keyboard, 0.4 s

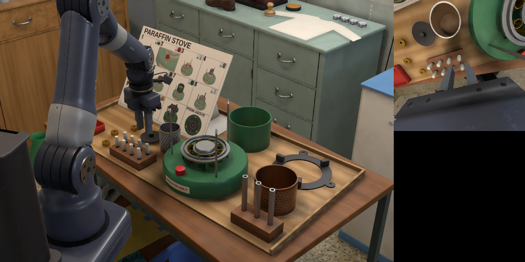R -169 814 1398, 0 100 0, 72 -1 -69, 27. Base. Camera 946, -1 51 86, 100 2 0

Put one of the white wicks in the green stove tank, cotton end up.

> d1 f18 w2 x4
